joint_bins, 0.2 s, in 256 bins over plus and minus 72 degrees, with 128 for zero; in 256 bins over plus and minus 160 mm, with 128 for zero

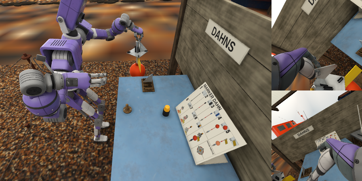R joints 14 55 80 115 112 -104 57, 263 -402 1290, 27 84 -47, 95 -31 0, 96, tips 15 -12 123, 21 106 124, 4 106 125, -13 107 122. L joints 69 48 -24 118 37 -105 25, 512 299 1127, 8 28 -96, -100 2 -8, 0, tips 14 -38 124, 24 -51 125, 3 -51 125, -10 -43 56. Torso joints 482. Base. Camera 443 -885 1658, 2 71 -71, 100 -4 -2

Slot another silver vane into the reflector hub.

128 128 128 128 128 128 128 255 128 128 128 128 128 128 128 128 128 128 128 128 122 133 131 127 127 132 128 1 128 128 128 128 128 128 128 128 128 128 128 128 128 128 128 128
